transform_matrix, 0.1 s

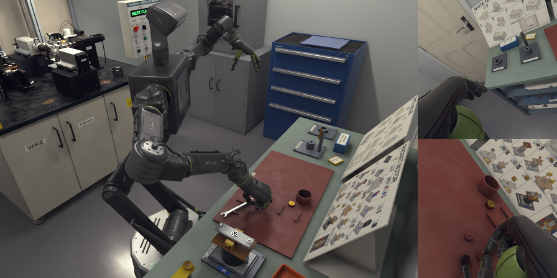R 424 -319 21, 0 0 -100, 100 3 0, 0, tips 18 35 106, 19 55 108, 7 44 67, -10 40 59, -21 40 54. L 333 302 306, 0 0 -100, -100 0 0, 96, tips 15 12 123, 21 -106 124, 4 -106 125, -13 -107 122, -28 -104 102. Base. Camera 376 -1083 775, -13 84 -53, 99 15 -1
right matrix: -0.034 0.999 -0.002 0.424 0.999 0.034 0.004 -0.319 0.004 -0.002 -1.000 0.021; gripper: 0.000; thumb: 0.018 0.035 0.106; index: 0.019 0.055 0.108; middle: 0.007 0.044 0.067; ring: -0.010 0.040 0.059; little: -0.021 0.040 0.054
left matrix: 0.001 -1.000 -0.003 0.333 -1.000 -0.001 0.000 0.302 0.000 0.003 -1.000 0.306; gripper: 0.096; thumb: 0.015 0.012 0.123; index: 0.021 -0.106 0.124; middle: 0.004 -0.106 0.125; ring: -0.013 -0.107 0.122; little: -0.028 -0.104 0.102
base: 0.000 0.000 0.000

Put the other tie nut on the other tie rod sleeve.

right matrix: -0.035 0.999 -0.002 0.423 0.999 0.035 0.004 -0.318 0.004 -0.002 -1.000 0.025; thumb: 0.018 0.039 0.104; index: 0.020 0.050 0.105; middle: 0.007 0.044 0.064; ring: -0.010 0.042 0.057; little: -0.021 0.041 0.052
left matrix: 0.001 -1.000 -0.003 0.333 -1.000 -0.001 0.001 0.302 -0.001 0.003 -1.000 0.306
